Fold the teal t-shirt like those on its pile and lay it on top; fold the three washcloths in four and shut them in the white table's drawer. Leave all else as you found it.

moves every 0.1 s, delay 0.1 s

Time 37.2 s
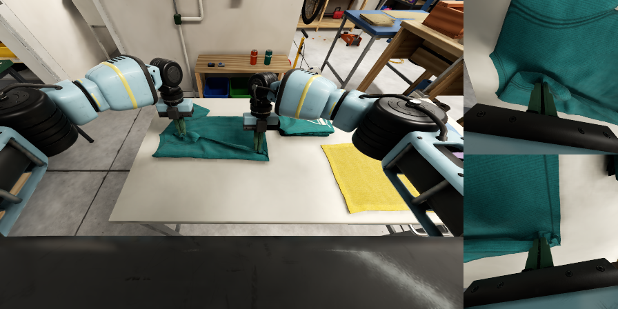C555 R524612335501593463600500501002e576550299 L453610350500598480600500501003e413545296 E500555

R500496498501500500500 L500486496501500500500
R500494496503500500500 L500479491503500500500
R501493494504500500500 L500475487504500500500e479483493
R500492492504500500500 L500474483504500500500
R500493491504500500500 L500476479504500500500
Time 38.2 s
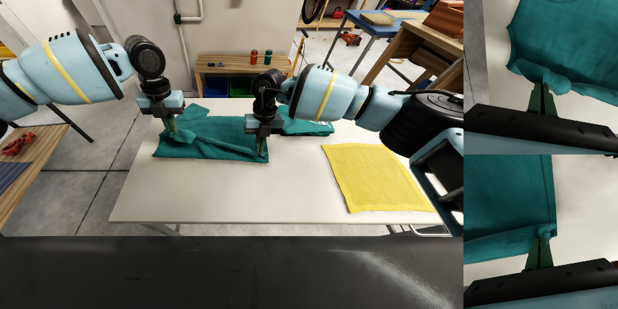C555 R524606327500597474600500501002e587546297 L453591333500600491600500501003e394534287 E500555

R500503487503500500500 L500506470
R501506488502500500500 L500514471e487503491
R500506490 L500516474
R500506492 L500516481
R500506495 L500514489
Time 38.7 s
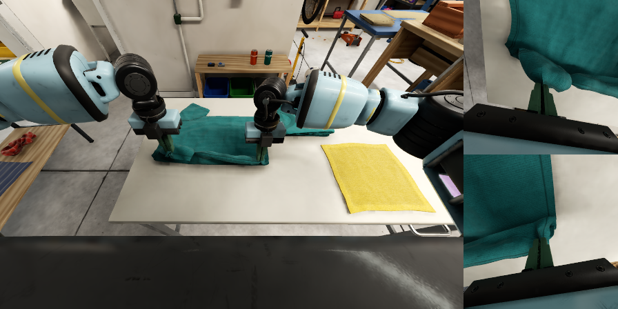C555 R524608320500598479600500501002e592545296 L454595317500600491600500501003e387535282 E500555

L500508495
hold
L500500500
hold
hold
hold
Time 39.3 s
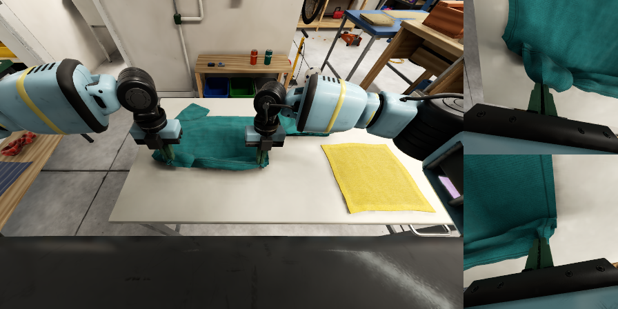C555 R524609319500598479600500501002e592546296 L453599314501600491600500501003e386537281 E500555

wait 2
R500500502498500500500 L500500504497500501500
R500500504496500500500 L500500508493500501500
R500500507492500500500 L500502513489500500500
R500500509489500500500 L500503516486500500500
R500500510488500499500 L500505518485500500500
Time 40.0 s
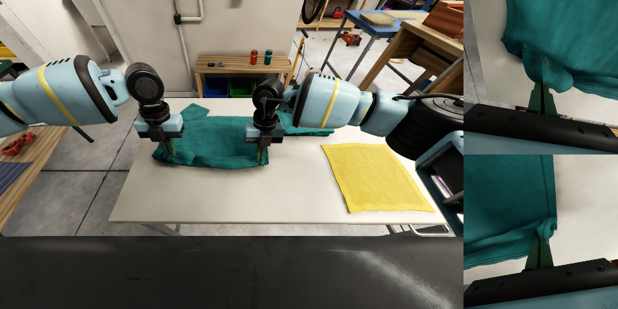C555 R524609321500595470600501501002e590547297 L453599318500598478600500501003e389537284 E500555

R500500511488500499500 L500507519485500500500
R500501511488500499500 L500509520485500500500
R500503512487500500500 L500511521485500500500
R500505511487500500500 L499513520487500500500
R500506510488500500500 L499515518488500500500
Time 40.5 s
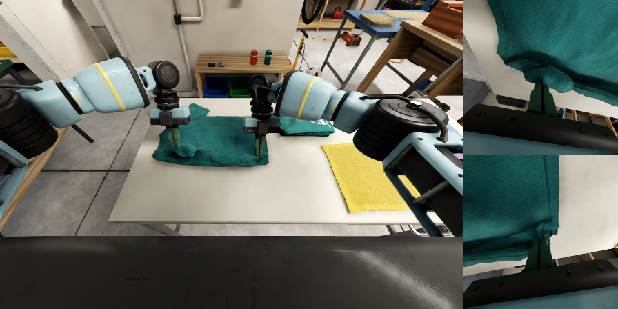C555 R524610327500585448600500501002e576550299 L454604329501587451600500501003e406543293 E500555

R500506509491500499500 L499514516490500500500
R500505508493500499500 L500512513493500500500
R500503504495500500500 L500508508496500501500
hold
hold
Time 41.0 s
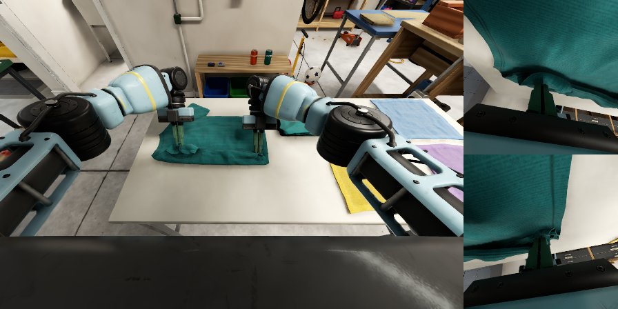C555 R524612331501576435600500501002e558554299 L454610335501579438600500501003e426550298 E500555

L499500500500500500500
hold
L500500500
hold
hold
R501501502501500499500 L500501504502500500500
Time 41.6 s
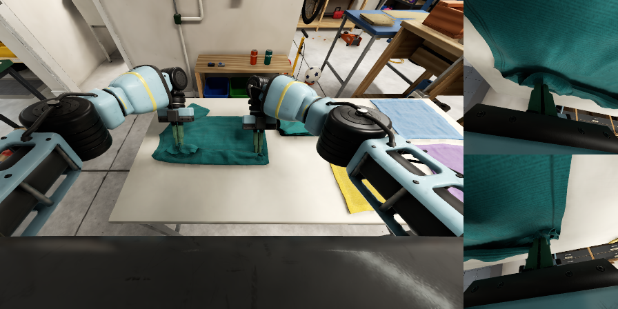C555 R524612331501577436600500501002e558554299 L453610335501579438600500501003e426550298 E500555

R501501504502500499500 L500503509505500500500
R501502505503500500500 L500504514508500500500
R501502506504500500500 L500504516510501500500
R501502505504500500500 L500504514510501500500
R501502504503500500500 L500503511507500500500
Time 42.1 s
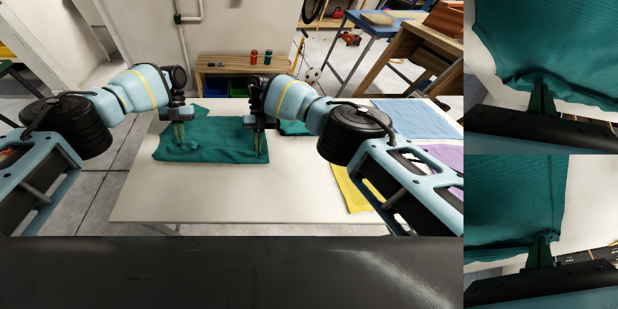C555 R524613333501579439600500501002e558554299 L453611341500585447600500501003e426549298 E500555

hold
L500500502501500500500
hold
hold
hold
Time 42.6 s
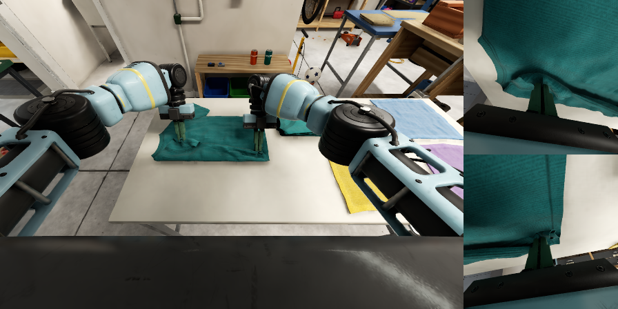C555 R525613334501581441600500501002e559554299 L453612343500588453600500501003e426549298 E500555

hold
hold
R500500500500500500518 L500500500500500500517
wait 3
R500500500500500500520 L500500500500500500520
R500500501501500500500 L500500501501500500500
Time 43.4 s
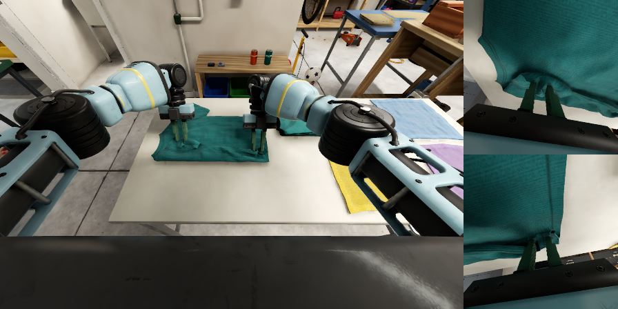C555 R525613334501581441600500501020e559554299 L453612343500588453600500501020e426549298 E500555

R501500502502500500511 L500501502502500500511
R501500502503500500500 L500500502502500500500e497495500
R501500503503500500500 L500500503503500500500
R501498506504500500500 L500498506505500500500
R500495510506500500500 L500495510507500500500
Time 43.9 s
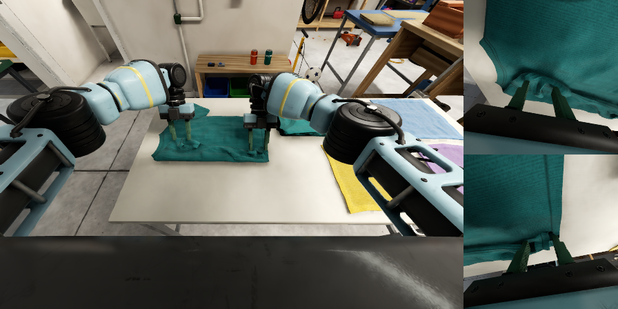C555 R525613335501583444600500501045e561553300 L453612345500590456600500501045e424547298 E500555

R500491515510500500500 L500492515510500500500
R501489518514500500500 L500490518513500500500
R501488519515500501500 L500489517514500500500
R501488518515500501500 L500488515514500500500
R501488517515500500500 L499488513514500500500
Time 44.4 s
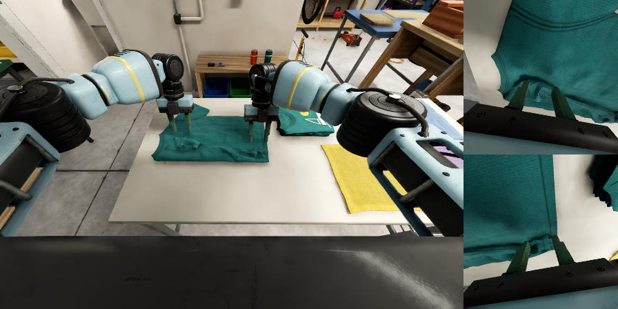C555 R525608343500593462600500501045e567547300 L453608352500597475600500501045e419543298 E500555

R501487517515500500497 L499488513513500500497
R501486516515500500500 L500488512512500500500
R501486515515500500500 L500487510512500500500e486488495
R502486514514500500500 L499486508512500500500e484488494
R502486513514500500500 L499486506511500500500e485490494
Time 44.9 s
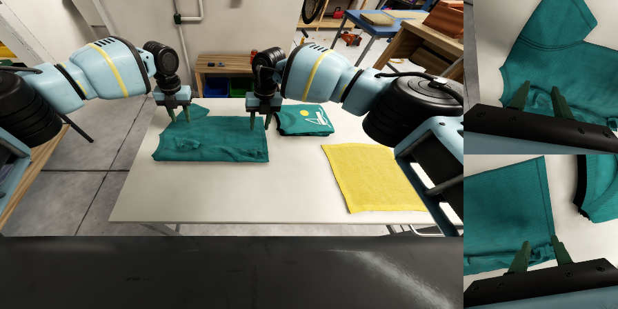C555 R526601352500600490600500501042e576540300 L453601359500600500600500501042e410537295 E500555

R501488510512500500500 L499489504509500500500e488492495
R501490507508500501497 L499491503506500500497
R501495504504500501500 L500496501503500500500
hold
L500500500
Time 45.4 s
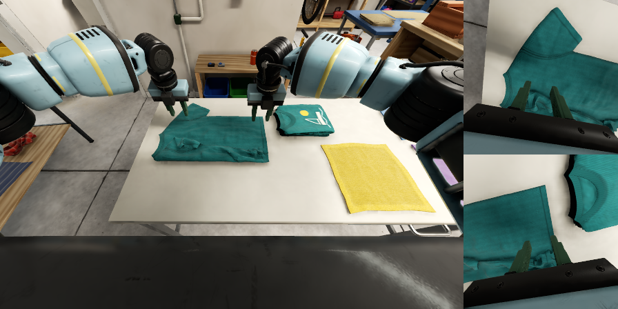C555 R526595357499600508600501501039e582536299 L453595361500599514600500501039e405533293 E500555

hold
hold
hold
R499501493500500499497 L502502492499500500500
R499503486499500499491e507496498 L503503482497500500496
R499505477498500500500 L504506472496500500500
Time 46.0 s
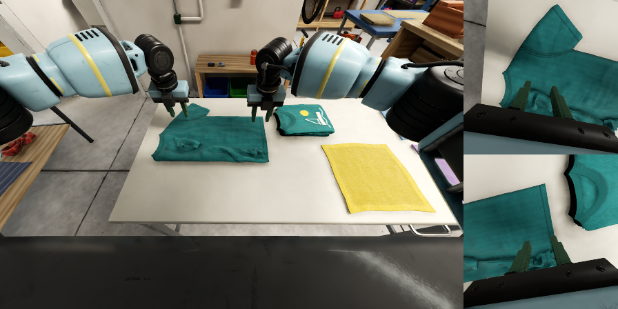C555 R526596355500600508600500501032e583536299 L453596359500599513600500501039e404533292 E500555

R498507470498500500496 L506509465495500500500
R497511466497500500500 L507513462495500500500e488501494
R497513465497500500500 L506515463495500500500
R496515464497500500500 L505516466495500500500
R496517464496500500500 L504518469496500500500
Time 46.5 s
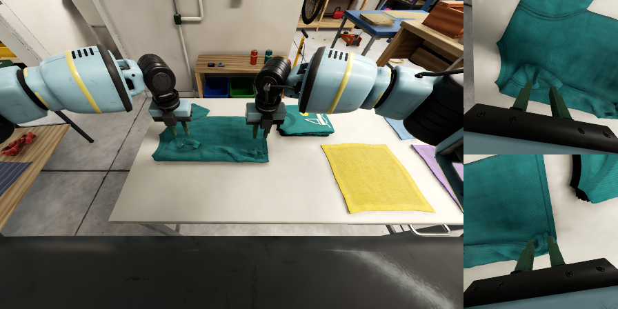C555 R525601338500600504600500501026e590536297 L456602340500600504600500501035e397534289 E500555

R497521470 L504521475497500500500
R498526478498500500500 L503526482497500499500
R499525489498500500500 L501525490
R499520499 L500520498
R500511504 L500511505e505502503
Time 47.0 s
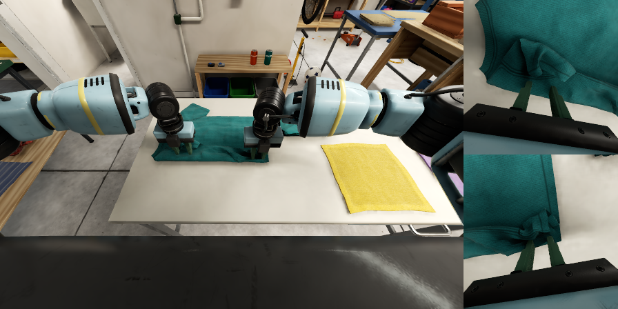C555 R524613326500600500600500501026e593543296 L458614330500600500600500501035e395540288 E500555

R501504506 L500504510
R502500510501500500500 L500499516501500500497
R503500512502500500500 L500501520501500500500
R503500512 L500501522502500500500
R503501513501500500500 L500500523
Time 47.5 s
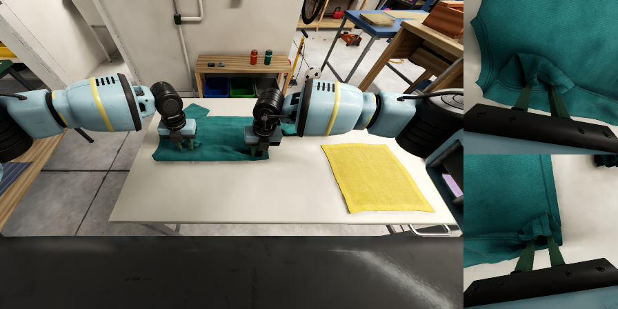C555 R525615331500600501600500501026e592544296 L458617337500600501600500501032e398542290 E500555

R503501512502500500500 L500499523502500500500
R504500512 L500500522502500500500
R504499512501500500500 L500500522502500500500
R504500512501500500500 L500500522502500500500
R504500511502500500500 L500500522503500500500e513499506
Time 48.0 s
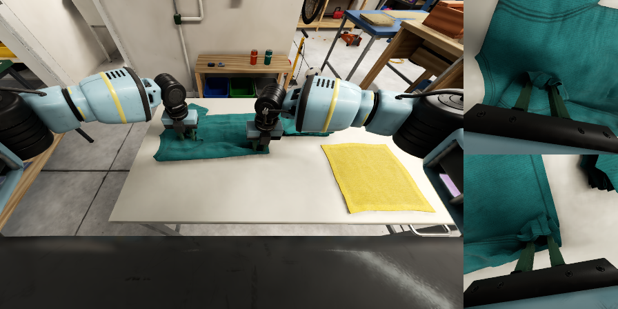C555 R526615337500600504600500501026e591544296 L458616350500600504600500501032e404543293 E500555

R504500511 L500500523503500500500
R505500512501500500500 L500499523503500500500
R505499513502500500500 L500499522504500500500
R504495514504500500500 L499495521506500501500
R503490515505500500500 L499489519507500501497
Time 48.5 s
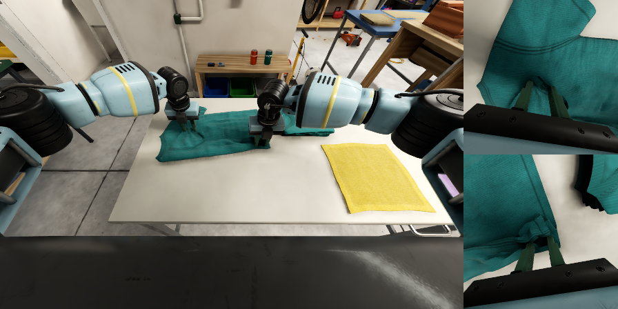C555 R529615344500600507600500501026e590545296 L457616362500599510600500501032e412544295 E500555

R503485514505500500500 L498484515508500500500
R502482512506500500500e502487500 L497482511508500500500
R501484508505500500500 L497484507506500500500
R501489505503500500500 L498488504505500500500
R501495503 L499495502
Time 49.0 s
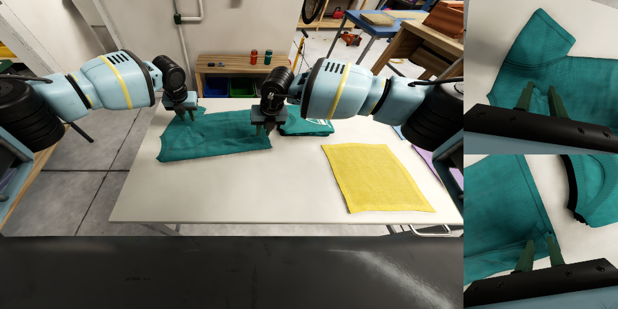C555 R530607350500599516600500501026e591540297 L456608369500597523600500501029e411540295 E500555

R501498501501500500500
R500500500
hold
B501500500
B510500500
B524500500
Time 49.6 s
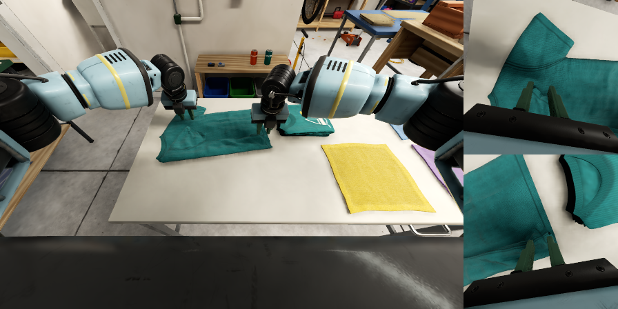C555 R530606351500598518600500501026e591539296 L456607369500597524600500501029e410540295 E500555

B536500500
B539501501
B532501501
B515500500
hold
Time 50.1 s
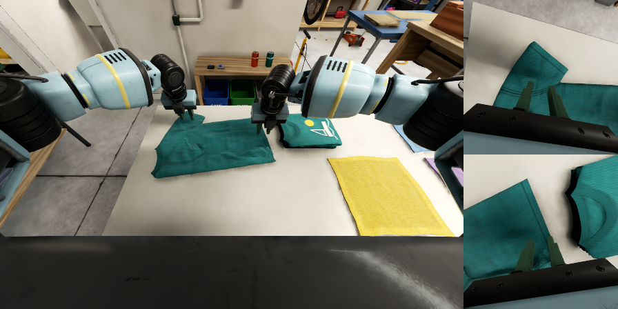C555 R530606350500599517600500501026e592539295 L456608368500597524600500501029e410539293 E500555

hold
hold
hold
hold
hold
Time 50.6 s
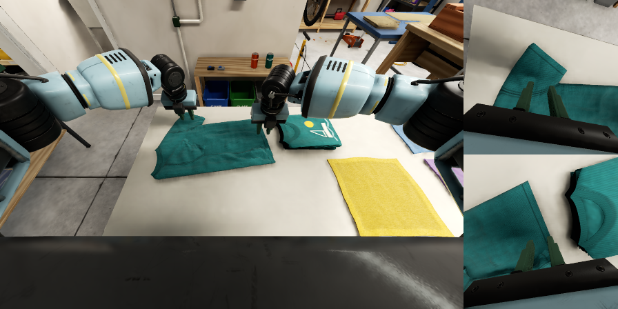C555 R530606351500598518600500501026e591539297 L456607369500597524600500501029e410540295 E500555

hold
hold
hold
R499502508501499500500 L498502505501498500500
R498504516503498500500 L496503510502495501500
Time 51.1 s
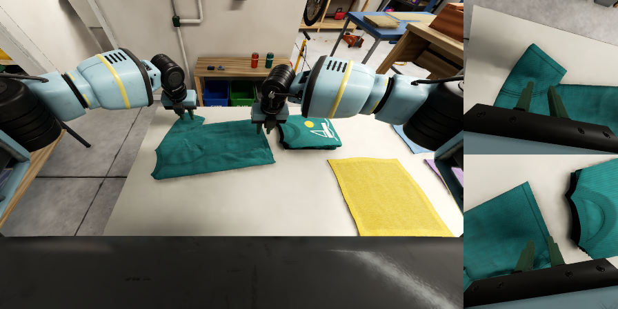C555 R530606351500598517600500501026e591539296 L456607369500597524600500501029e410540295 E500555

R496506524504496501500 L494506516503492501500
R494507531505495501500 L493508520504491501497
R494508535506495501500 L492508522504490501500
R494509535506495500500 L493507522505490501500
R495508534506495500500 L492508522505490501500
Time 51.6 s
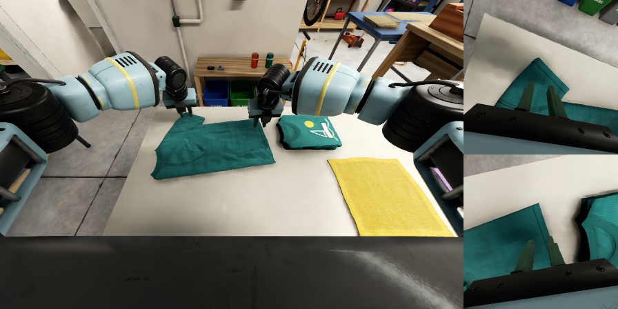C555 R528609365497597525600501508026e584543298 L453610378494596529599501515026e416543297 E500555

R495508533506495501500 L492508521505490500500
R496506527505496501500 L494506518504492500500
R496505519504497500500 L496505512503494500500
R498502510 L498502506
L499500502
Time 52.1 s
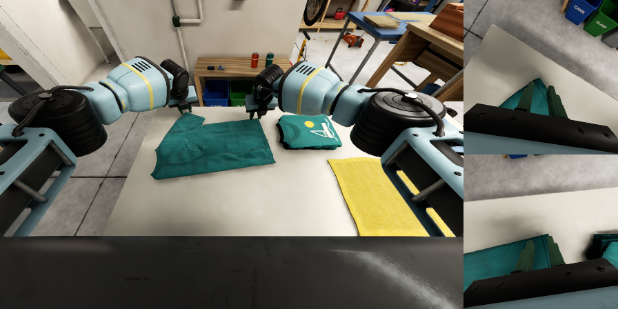C555 R525613380494594533599500516026e572548300 L449614388489593535595500531026e426547298 E500555

R500500501
hold
R500500500
R500501499
R500505499 L500504499
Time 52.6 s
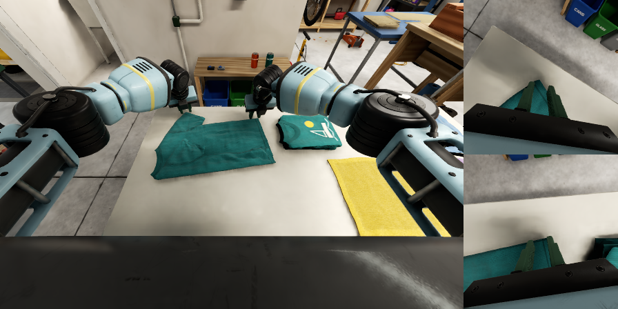C555 R525613381494594534599500517026e571548300 L449614388488593535595500532026e426547299 E500555

R499509499 L501509498
R499509500 L501510499
R500506500 L500507500
R500503500 L500503500500500500497
L500501500500500500508
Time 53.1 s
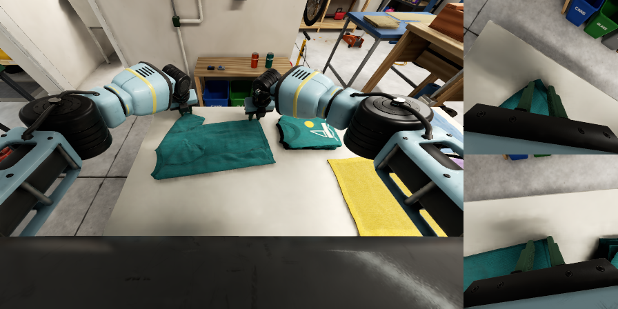C555 R525616381494594534599500516026e571549300 L449618388488593535595500532026e427549298 E500555

hold
hold
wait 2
L500501501
L500502501
hold
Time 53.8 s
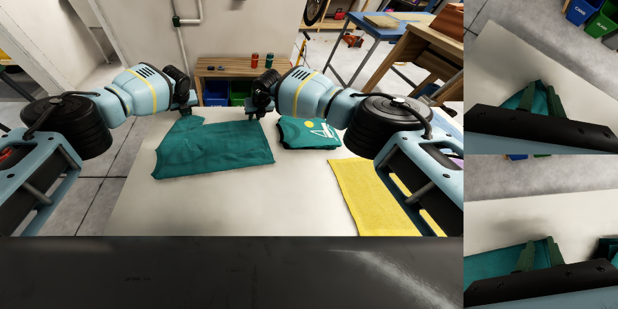C555 R525616381494594534599500516026e570549300 L449618388488593535595500532024e427550299 E500555

hold
R500503500500500500493 L500502500500500500495
hold
R500503500499500500490
hold
R500503500500500500505 L500502500500500500495
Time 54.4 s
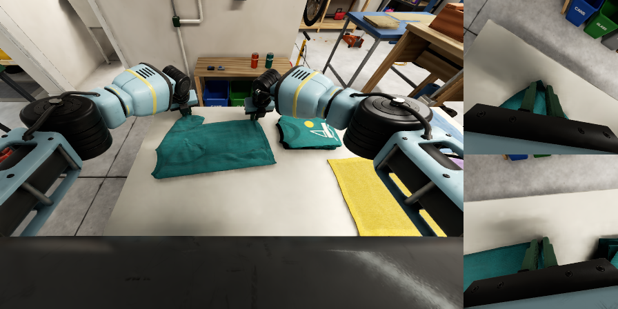C555 R525616381495594534599500516011e570549300 L449618388488593535595500532020e427550299 E500555

hold
hold
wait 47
R500503500499500500494 L500502501500500501495
hold
R500503500500500500494 L500502500
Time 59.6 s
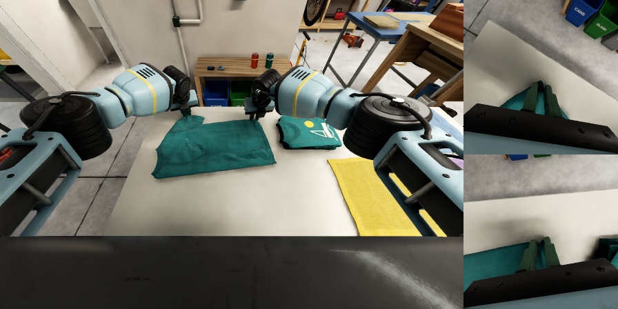C555 R525616381495594534599500516016e570550300 L449618388488593536595500532009e427550299 E500555

hold
hold
hold
R500503499499500500497 L499502500499500500497
hold
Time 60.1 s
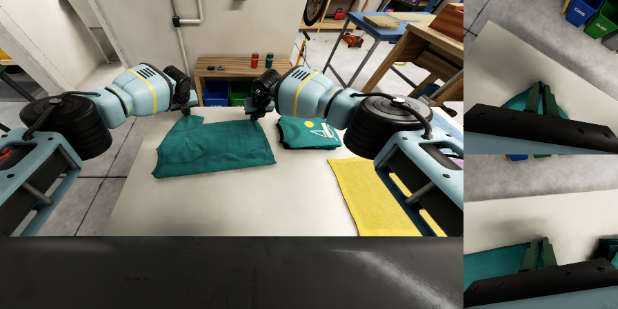C555 R525616381495594534599500516010e570549300 L449618388488593536595500532004e427550299 E500555

L500502500500500500504
hold
R500503500500500500495 L500502500500500500495
hold
hold
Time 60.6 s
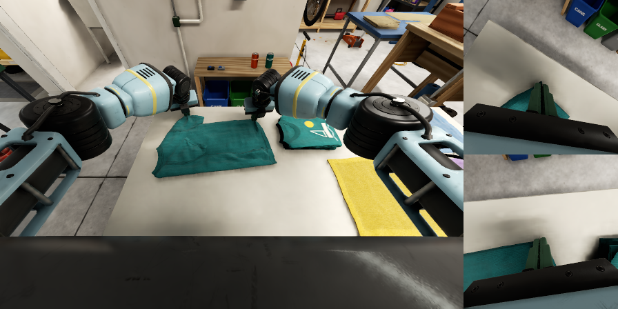C555 R525616381495594534599500516001e570549300 L449618388488593536595500532003e427550299 E500555

hold
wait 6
R501500499 L500495498
R502497498501501500500 L501488495499501500500e489487499
R503492496503501501500 L501479490500502500500
R503489493504501501500 L502474484
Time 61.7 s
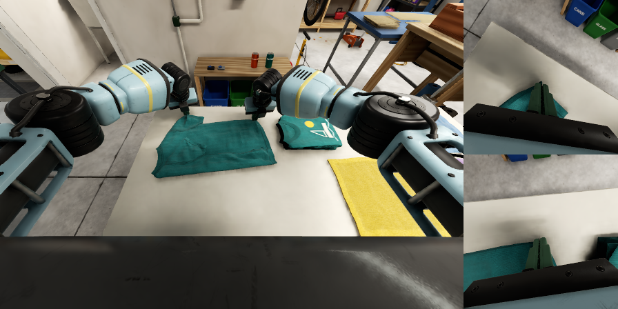C555 R525616380495594535599500516001e572549300 L450615386488593536595500531003e424547298 E500555

R503489491505501501500 L503474479502502501500
R502491490505500501500 L503477477503503501500
R502492489505500501500 L503480475504503501500
R501493488506500501500 L504483474505503501500
R501494487507500501500 L505486472506504502500e476486489
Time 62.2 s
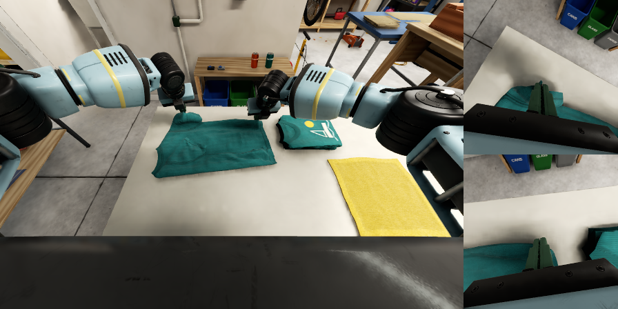C555 R527610375493589544599500515001e583545298 L451601374488590542596500526003e408537294 E500555

R502495487507500501500 L505489471507505502500e478487489
R502496487507500501500 L505491470507505502500
R502498487508500501500 L505494469508504502500
R502498488509500501500 L505498470509502501500
R502500489509500501500 L505502470509501501500
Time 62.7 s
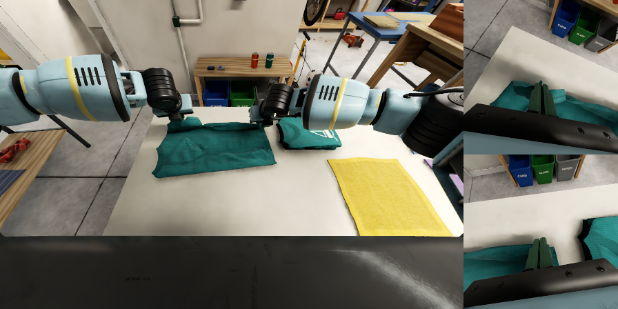C555 R528607368492582557599500515001e593543296 L454596358489582556598500519003e396532288 E500555

R502503490508500501500 L504507471509501502500e491504495
R502504490508500501500 L504512472510500502500e496507498
R501504490509500502500 L504515474510500502500e499512500
R501504490510500502500 L504518476509500502500e503516502
R501507491509500501500 L504522479508500502500e504518503
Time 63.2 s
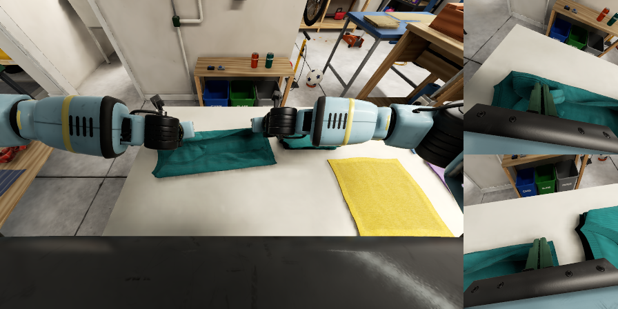C555 R529608362490570570599500514001e600546292 L456601342487570570598500518003e392535286 E500555

R501507493508500501500 L503523481508500502500e505521503
R500505495506500501500 L502520486506500501500e505518502
R500503496504499501500 L501516491504500501500e504512502
R501502498 L501509496
R501502499500500500500 L500503499
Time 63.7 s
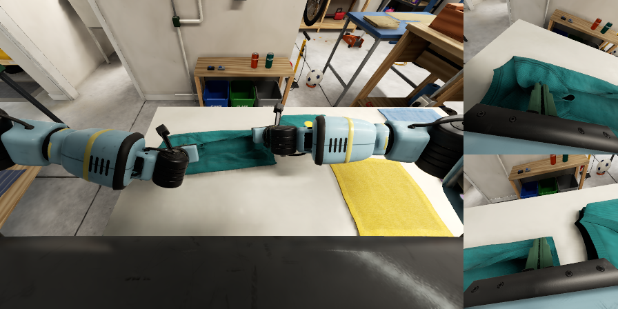C555 R529611359488562578599500515001e603552290 L458611334485561578598500518003e395544287 E500555

hold
hold
hold
hold
L501500496
R500501500 L501500491499500500500
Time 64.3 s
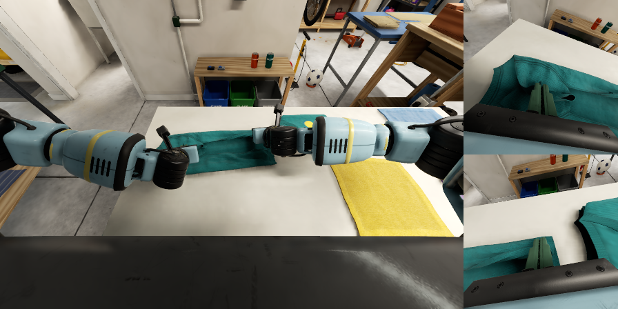C555 R529611359488562578599500515001e604552290 L458611334485562577598500518003e395545288 E500555

L502501486498500499500
R500502499 L502501484498500499500
L502500486498500500500
L502500489
R500501500
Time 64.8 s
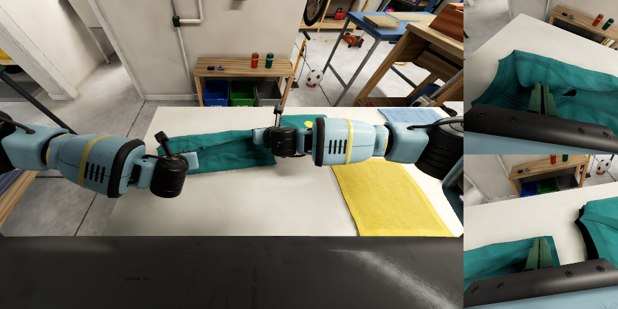C555 R529612359488562578599500515001e603553290 L458611328486564576598500519003e394546287 E500555

hold
hold
hold
L500500499
hold
R500500500500500500513 L500500500500500500511
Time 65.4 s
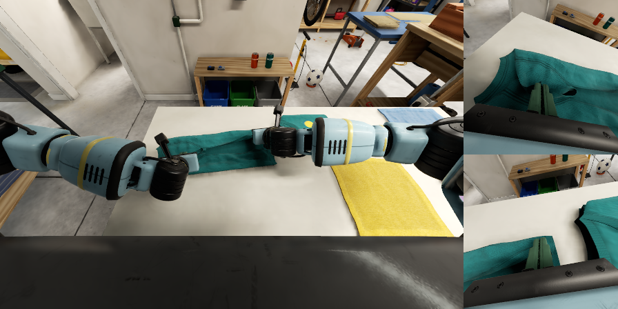C555 R529612359488562578599500515001e603553290 L459611326486564575598500519003e395547287 E500555

hold
hold
hold
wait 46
L500500500499500500503
R500500499498500499500 L500500498497500499500e499495500
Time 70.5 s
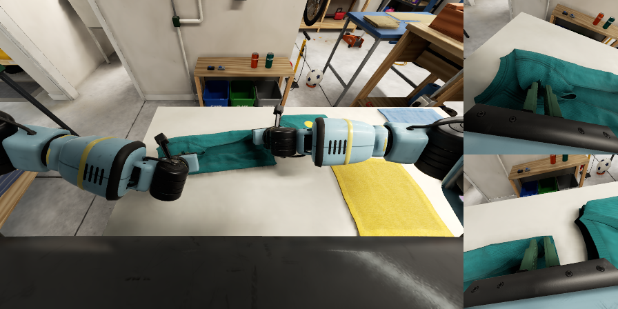C555 R529612359488562578599500515014e603553290 L459611326486564575598500519014e395547287 E500555

R500500497496500499500 L500500496496500499497
R501500495496500499500 L501500492494500499500
R502500491495500499500e501491501 L502501487491500498500
R502500486492500499500 L503501482487500498500
R502499484489500499500 L503501480485500497500
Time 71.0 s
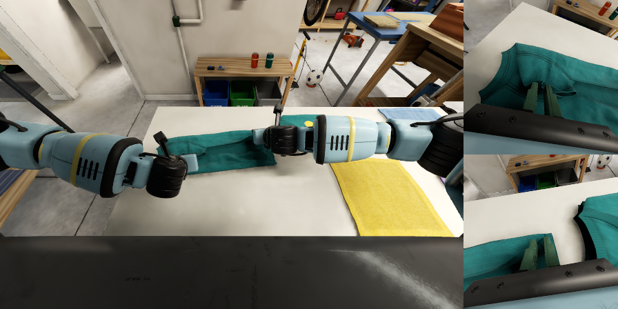C555 R529612356489567574599500515014e603550290 L459611322487572569598500519014e393545287 E500555

R503497484486500498500 L503498481484500497500
R503494484484500497503 L502495484484500497503e494487497
R502489483483500497500 L502491490484500497500
R502485483483500498504 L501488495485500497504
R502480482483500498500 L500483497485500497500
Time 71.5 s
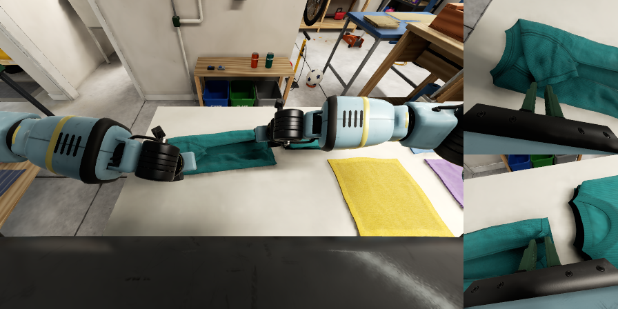C555 R531609347492584554599499515017e604542291 L461609314492589545598500519017e390539285 E500555

R503476482483501497506 L500478498486500497506
R502473483484501498500 L500474499487500498500
R502473485486500498503 L500474499489500498503
R502478489489500498500 L501479499492500499500e500487499
R501485492493500499500 L501485499495500499500e500489499
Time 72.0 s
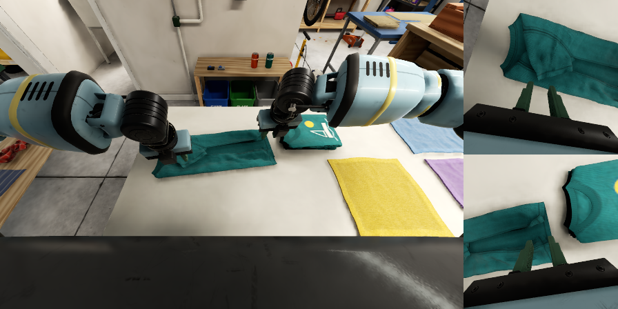C555 R532596338496596527599500515030e604532291 L461597313496598521598500518030e388532283 E500555

R501493496 L500493500
R500498499499500500500
hold
L500500500
B500499501
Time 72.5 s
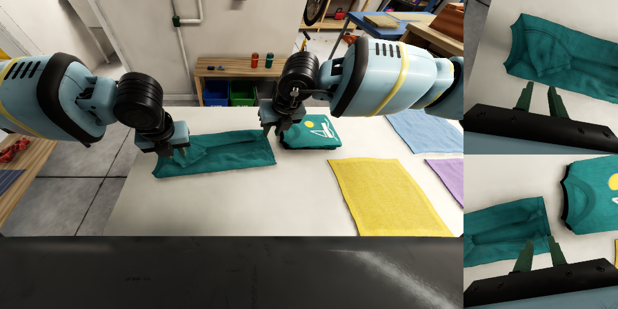C555 R532592336497598520599500515030e603530291 L461593313497598517598500519030e388529282 E500555

B501495503
B503489507
B505483512
B507477517
B509472520
